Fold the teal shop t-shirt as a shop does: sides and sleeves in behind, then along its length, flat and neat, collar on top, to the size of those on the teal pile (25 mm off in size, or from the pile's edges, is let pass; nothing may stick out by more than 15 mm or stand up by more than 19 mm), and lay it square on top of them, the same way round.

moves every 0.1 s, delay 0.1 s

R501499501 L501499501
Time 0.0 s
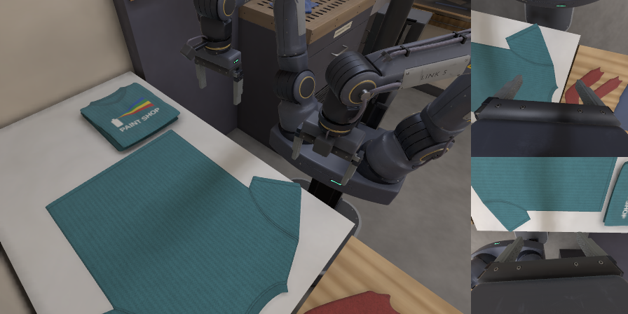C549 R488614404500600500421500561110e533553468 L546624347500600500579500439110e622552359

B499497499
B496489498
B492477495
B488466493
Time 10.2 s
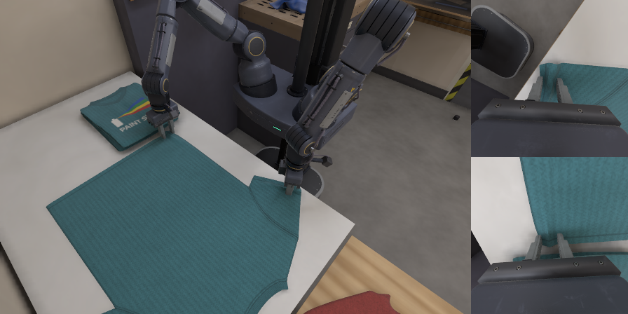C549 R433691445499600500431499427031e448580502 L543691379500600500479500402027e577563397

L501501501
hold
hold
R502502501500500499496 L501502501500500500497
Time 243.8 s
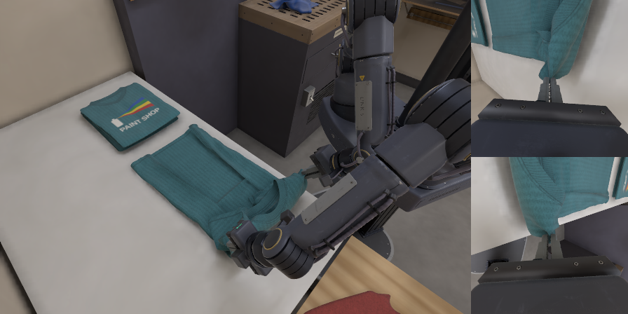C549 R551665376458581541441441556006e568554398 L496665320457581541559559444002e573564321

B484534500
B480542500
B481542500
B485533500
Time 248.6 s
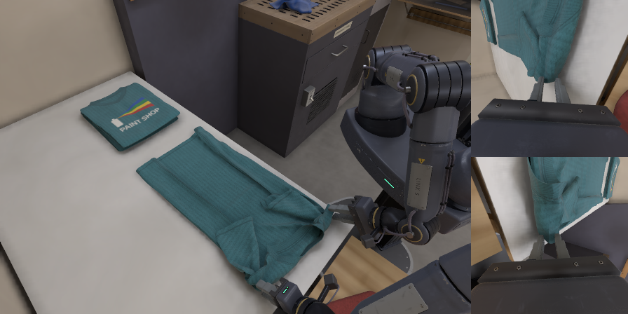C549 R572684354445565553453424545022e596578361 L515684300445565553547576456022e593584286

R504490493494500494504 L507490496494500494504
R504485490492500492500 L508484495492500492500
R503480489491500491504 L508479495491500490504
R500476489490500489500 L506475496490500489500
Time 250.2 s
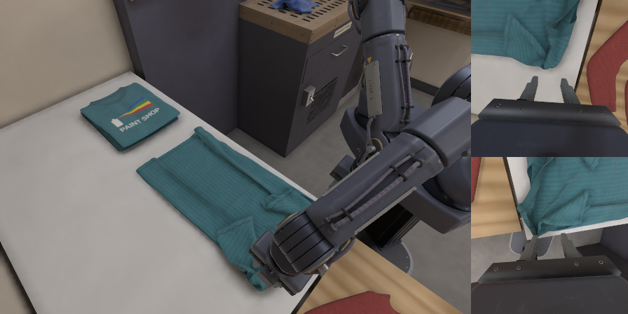C549 R566657348486598513429481568046e570548400 L515657300486598513571519433046e584561325

L500499501
R499502499498500499491 L501501505499500499491
R495506497496500497500 L502506512497500497500e493504515
R491510497495500495479 L503510519495500495479
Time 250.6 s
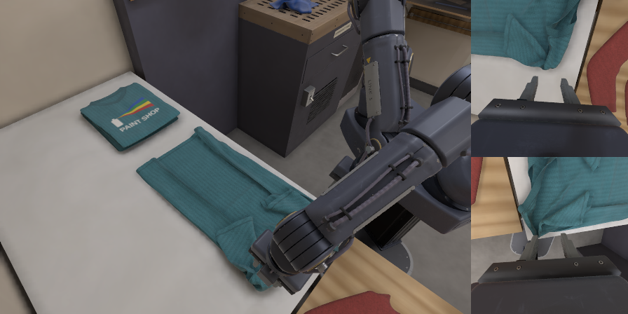C549 R565657347487599512429483568046e570549400 L515657301487598512572518432046e583561326

R490513496495500494500 L503512523494501494500
R490515495494500493478 L504514525494501494482
R490517494494500494500 L504516524494500494500
R490518495494500494495 L504518522494500494495
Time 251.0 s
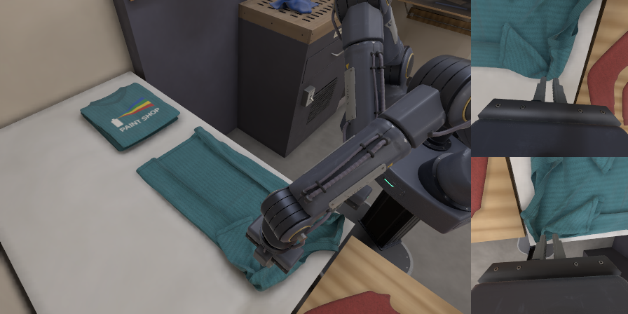C549 R561663345496600504428495569013e563553402 L517663310496600504572506431013e580563336

R491519495495500495500 L503519519495500495500
R493519496495500496495 L502520515496500496494
R497520498 L502520510497500497500
R499521499499500499500 L502520505
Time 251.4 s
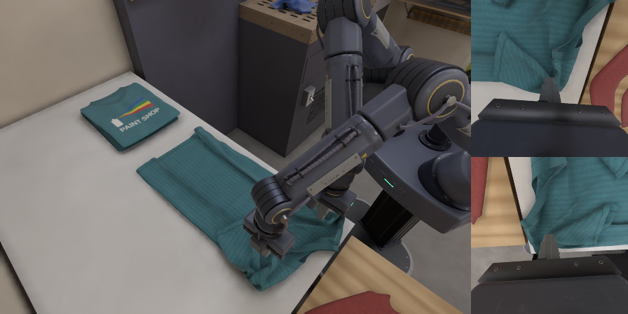C549 R557672343503600497428505569000e556559403 L517672318503600497572496431000e576568344

R500522500e492516493 L501521502
R500521500 L501522500
R501519501 L501519501
R501516500 L501516501
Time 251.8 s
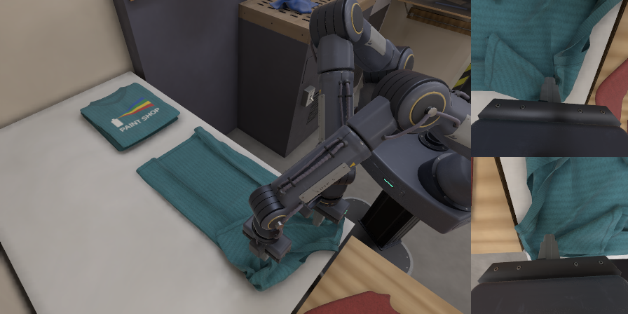C549 R557681343504600496428505569000e553565399 L517681318504600496572495431000e573574345

R501514500 L501513500
R501511500 L501511500
R501509501 L500508500
R501505501 L500505501
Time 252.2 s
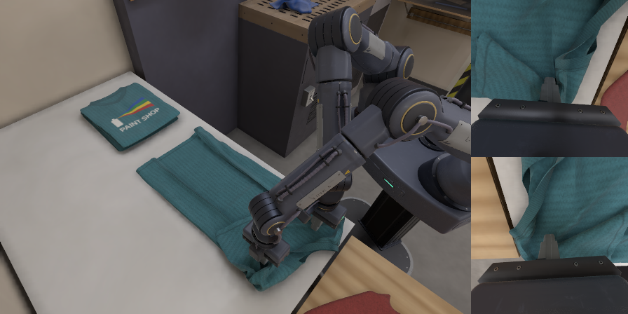C549 R557687343504600496428505569000e553569396 L518687319504600496572495431000e572578345

L501502501
hold
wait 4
R500500500 L501499499
hold
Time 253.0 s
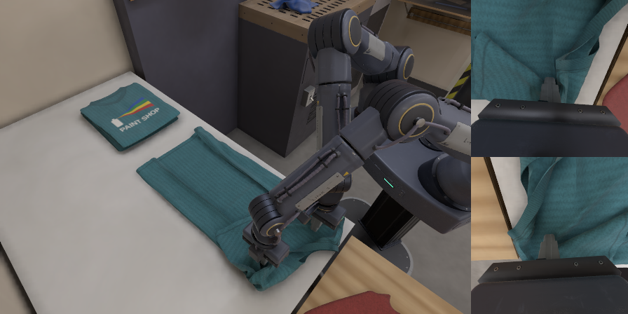C549 R557688343504600496428505569000e552570396 L517688319504600496572495431000e571579345

hold
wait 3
R501500501 L501500500
R501501501 L501501500
R501502500 L501502501
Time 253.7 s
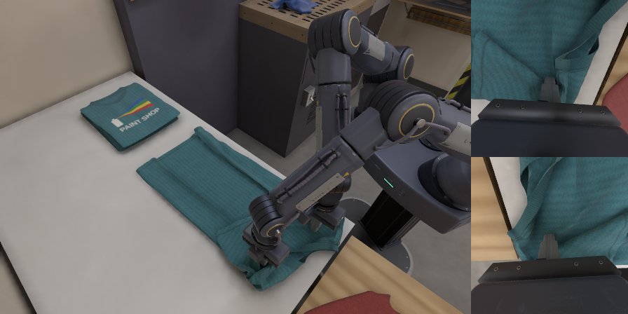C549 R557688343504600496428505569000e552570396 L518688318504600496572495431000e571579344

R501502500 L501502501
R501502500 L501502500
R501502501 L501502500
R501502501 L501502500
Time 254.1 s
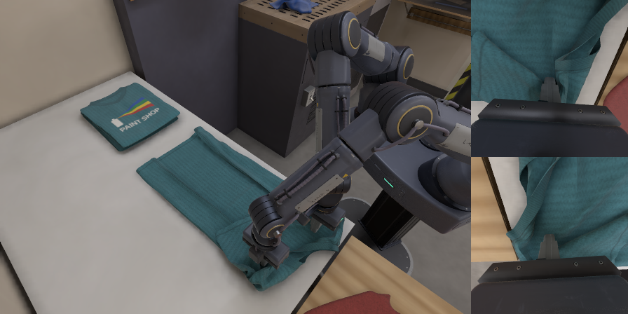C549 R557690343504600496428505569000e552571395 L518689318504600496572495431000e571580344

R501502500 L501502500
R501502500
L501501501
R501502501 L501501501
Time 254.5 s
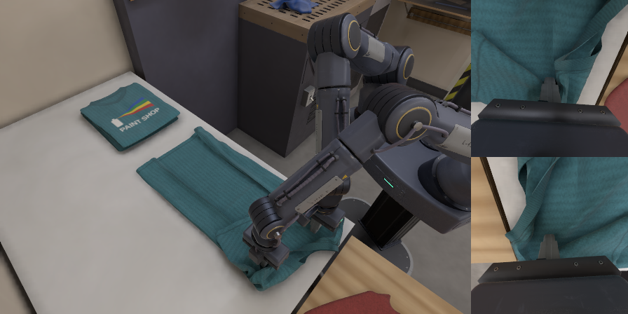C549 R557690343504600496428505569000e552571395 L518690318504600496572495431000e571581344

hold
L501501500
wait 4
R501502500500500500510 L501501500500500500510
R502502499500500500508 L502501499500500500509
R503501498500500500514 L504501498500500500516
R504501498 L505501497
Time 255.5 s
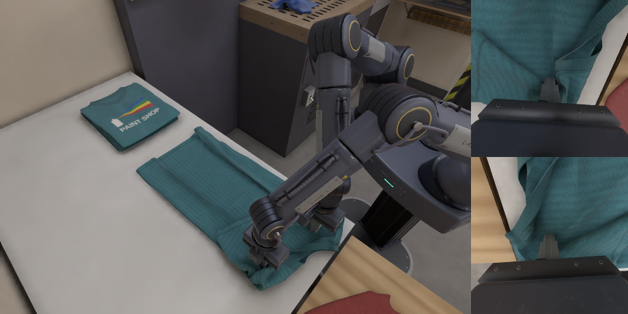C549 R557691343503600496428505569000e552571394 L518690318503600496572495431000e571581344

R504501498500500500511 L505501497500500500523
R505501498 L504501498
R505501497499500499521 L505501498500500499509
R504501498 L505501497
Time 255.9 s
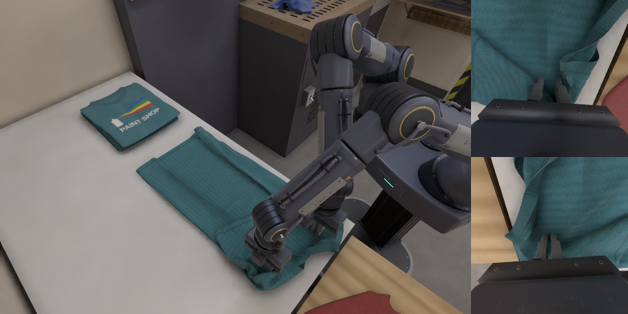C549 R558691341503600496428505569006e553571393 L519690317503600496572495431023e571579343

R503501499500500500514 L505501497500500500508
R504502498 L505501497
R504502498500500500507 L504501497500500500507
R504501498 L505501497
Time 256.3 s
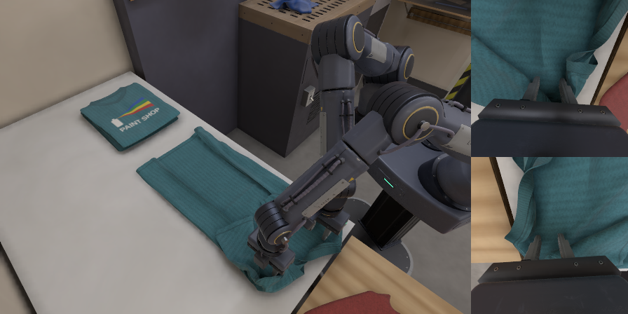C549 R559690340503600496428505569034e554571392 L520690315503600497572496431040e571579342

R504502498500500500507 L505501497500500499508
R505502497 L505501497
R504501498500500499506 L505501497499500500507
R504501498 L506501497
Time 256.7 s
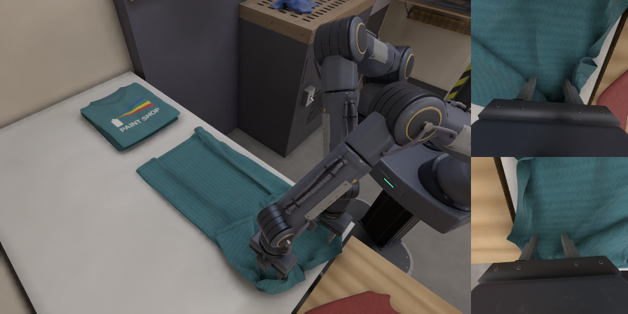C549 R561690339503600496428505569048e555571391 L522690314503600497572496431055e572578341

R504502498500500500507 L505501497499500499508
R505502497 L505501497
R504501498499500499507 L505502497500500499508
R504501498499500499500 L505501496
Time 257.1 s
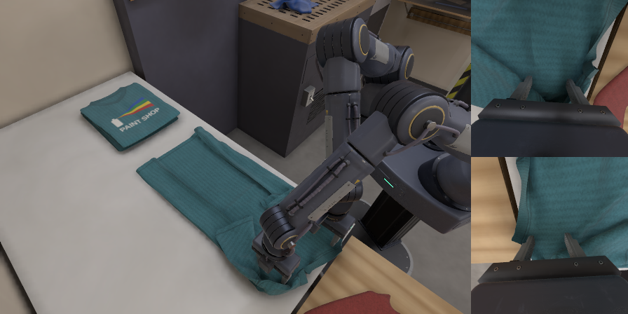C549 R562690338503600497428504569061e556571390 L523690313503600496572495431070e572577341

R504502498499500499506 L505502497500500499507
R505501497 L506501497
R504502498500500500507 L505501497499500499508
R505502497 L505501496
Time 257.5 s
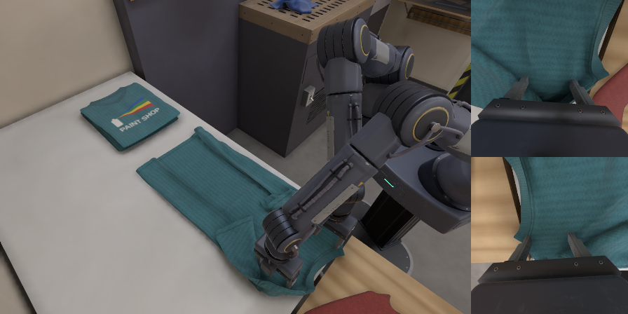C549 R563690337503600496428505569075e556571389 L525690312503600497572496431085e572576339

R504501498499500499507 L505501497499500500508
R505501498 L506501496
R504502498499500499506 L505501497499500499507
R505502497 L505501497
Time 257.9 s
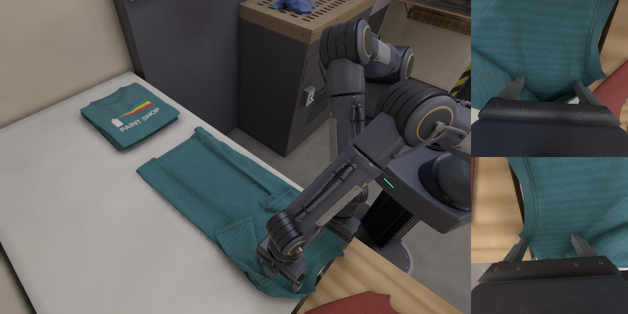C549 R564690336503600496428505569089e557571388 L526690310503600497572496431102e573575338

R504501498 L505502497
hold
R503502499 L504501499
hold
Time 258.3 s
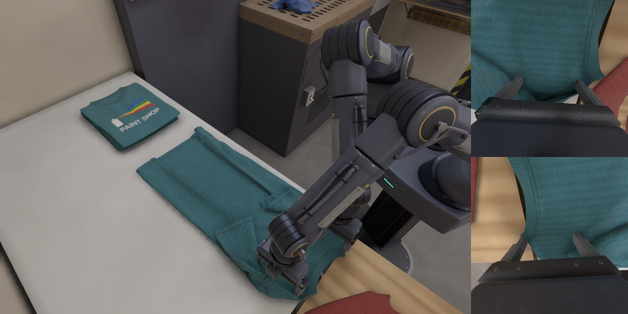C549 R565690335503600496428505569095e558572387 L527690309503600497572496431109e573575338

hold
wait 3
R502499500 L502499500
R502497500 L502496500
R502493500 L501492500
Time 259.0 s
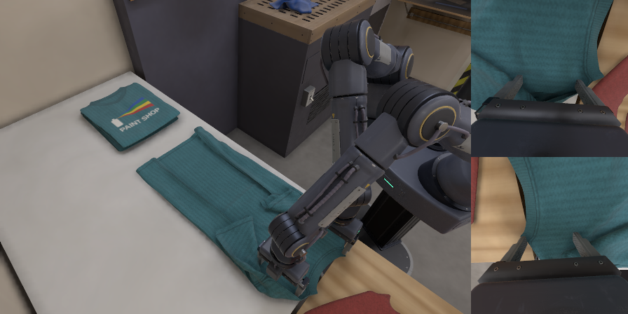C549 R565690335503600496428505569095e558571387 L527690309503600497572495431109e573575338

R501490500 L501489500
R501487500 L501487501
R500485501500499500493 L500486501500500500490
R498482503501498501500 L498482502501499501500
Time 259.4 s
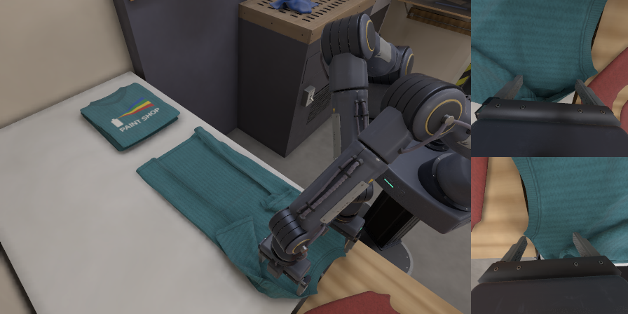C549 R566685334504600496428506569095e558569389 L528685309504600496572495431109e574572339

R495479504502497502481 L496479503502498502473
R492478505503495502500 L494478505502498502500
R488477506502493502489 L491477506501498502463
R483479509501491501500 L488478506501497501500
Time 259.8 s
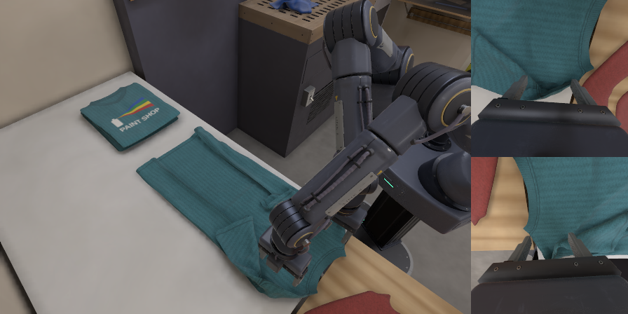C549 R563677336502600499424502564069e558564393 L525677310501600499574498433082e577567338

R479482511501490501489 L487480505500497500479
R473483512500488500500 L484483504500498500500
R470485512500487500491 L482485503500499500490
R470488512500488500500 L483488502500499500500
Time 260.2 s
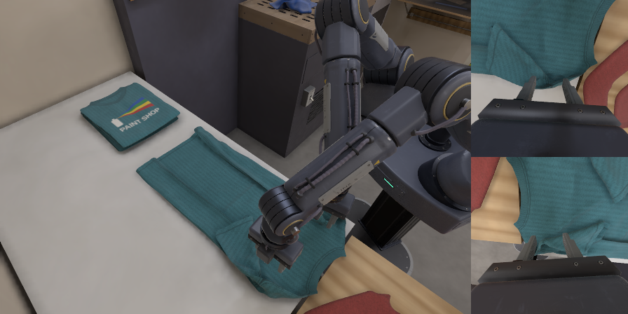C549 R552669341501600500414501551047e555561401 L519669312501600499576499435047e578566340

R475490511500489500500 L485490502500499500500
R485494507 L492494501
R496498502500498501500 L498498501
R501500500
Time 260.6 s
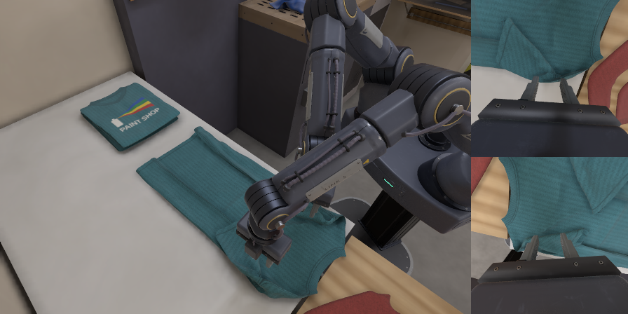C549 R543666344501600500408501540044e551562408 L513665313501600499577499436044e576569340

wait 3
L501499500
hold
hold
B500498501
B502492505
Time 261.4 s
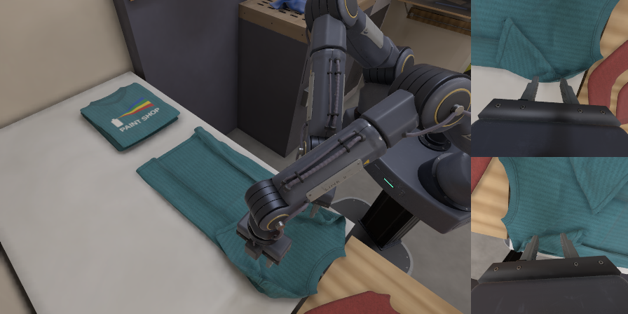C549 R543666344501600500408501540044e551562408 L513665313501600499577499436044e576569340

B504483511
R500500501 B505473516
B507464521
B509457526
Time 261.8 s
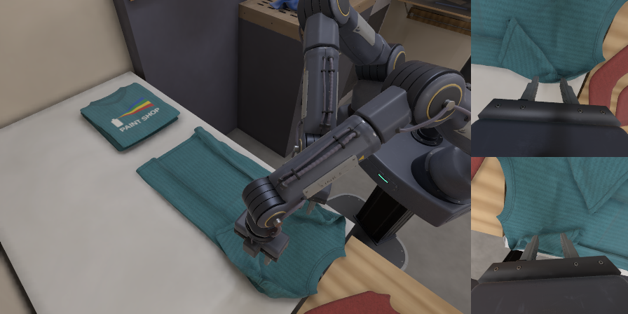C549 R541666347501600500407501537044e547562411 L512666315501600500579499439044e574569343

B511450530
B512443534
B514438537
B514435539
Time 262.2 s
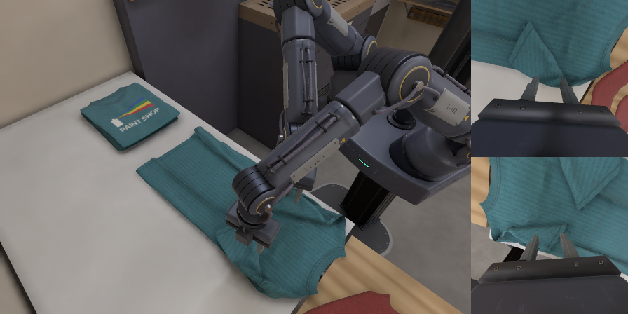C549 R533666357501600500404501528044e535562420 L507666322501600500585499447044e567569355

B515433540
B515432541
B516432541
B515434540
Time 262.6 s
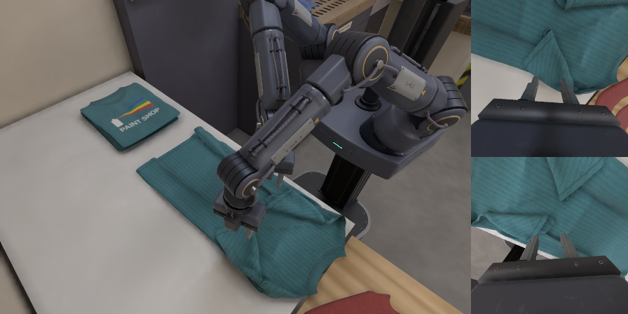C549 R521666368501600500401501516044e516562431 L500665330501600500590499457044e556569370

B514435539
B513438537
B512443534
B511450530
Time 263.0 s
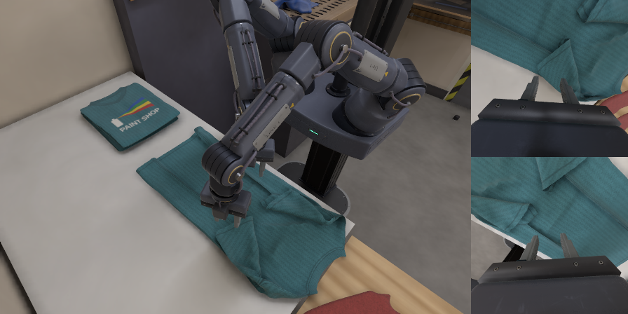C549 R510666377501600500400501505044e497562439 L492665337501600500595499468044e543569383

B509458525
B508465521
B506473516
B503483510
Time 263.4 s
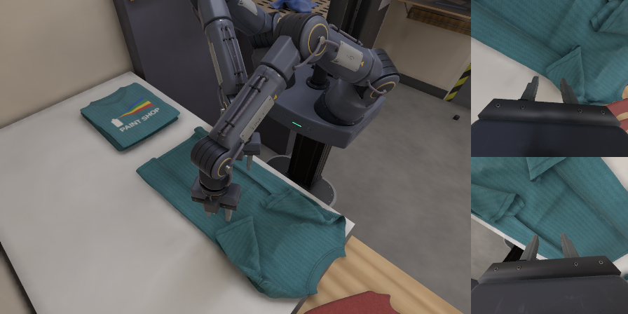C549 R501666382501600500400501497044e483562443 L487665341501600500597499475044e534569391

R502499500 B501492505
hold
hold
hold
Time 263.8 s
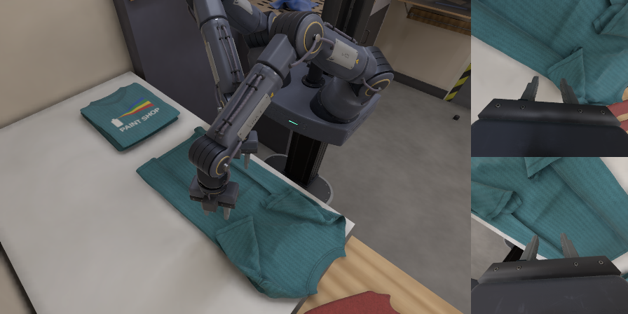C549 R500666383501600500400501496044e479562444 L486665341501600500597499476044e531568393

hold
hold
hold
R487499505500496500500
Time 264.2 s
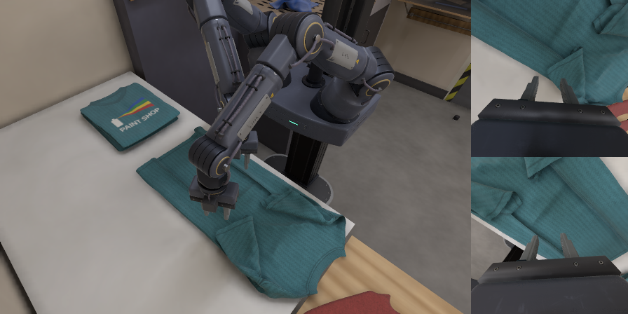C549 R500666383501600500400501496044e479562444 L486665341501600500597499476044e531569393

R473500510500493500500 L501500500
R464500513499491501500
R461500513499489501500 L501501500500501500500
R457501515500488501500 L502502500
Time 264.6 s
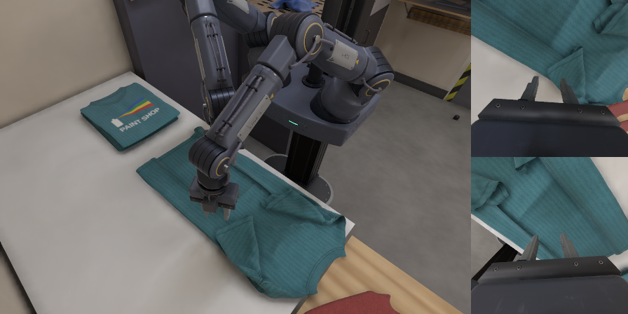C549 R488666387500600499401500485044e474562448 L486666341501600500597499476044e531569393

R455502516500487501500 L502503500500501500500
R454503516500487501500 L501504500500501500500
R453504516500487501500 L501505500
R455505514499487501500 L501506499500501500500
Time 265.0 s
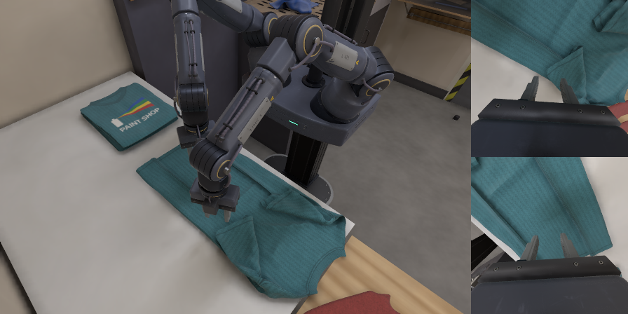C549 R469667393500600499406499467044e465563457 L487668341501600500597499474044e531570392

R455505514499487501500e479513519 L502506499500502500500
R459506514500488501500 L502507499
R462507513500489501500 L502508499499501500500
R465507511500489501500 L503509498499501500500
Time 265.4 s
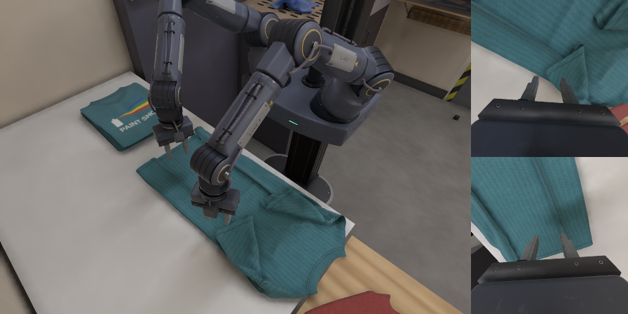C549 R450670400499600498413498450044e457568465 L487671340502600500596498472044e531571391

R468508511500489501500 L503509499500502500500
R472509509500490501500 L503510498500502500500
R475510508500492501500 L502511498500502499500
R478513507500493501500 L502512499
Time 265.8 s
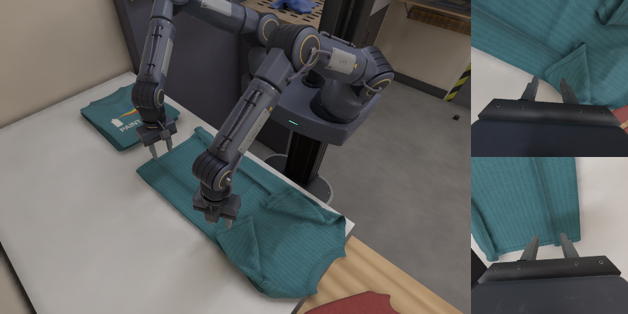C549 R437674404498600498422498437044e453573470 L488675339502600499595498470044e530573390

R481515506499493501500 L502513499500501500500
R484514505499494501500 L503512499500502500500
R487513504500495500497 L503512499
R490512504500496500500 L502510498499501500500
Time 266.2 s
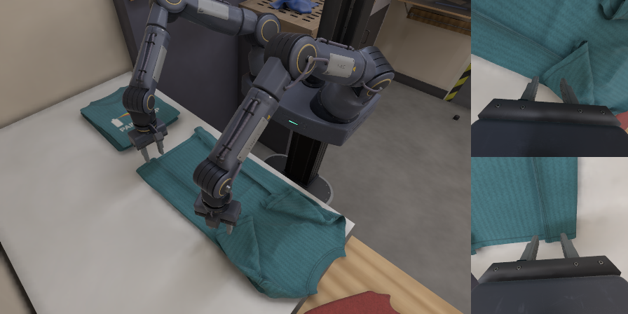C549 R428680406498600497428496430044e449578471 L488681339503600500595497467044e529577389

R493511503500497501500 L502508499499501500500
R497506502 L502505500
hold
R501499500
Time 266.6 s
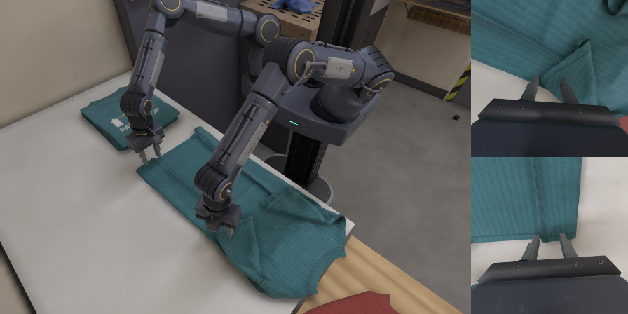C549 R426684407498600497431496428041e448582471 L489684338503600499594497467044e528579388

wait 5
R501498500
hold
hold
hold
R503500500 L501500500
